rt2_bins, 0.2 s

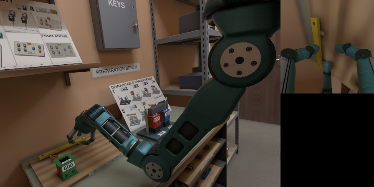R 691 62 890, 63 10 -77, -68 56 -48, 39, tips 0 -28 152, 24 14 153, -24 14 152. Base. Camera 30 383 1203, 63 -75 -20, -78 -62 -11

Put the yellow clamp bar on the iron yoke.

0 145 142 126 116 154 162 186 128 128 128 128 128 128 128 128 128 128 128 128
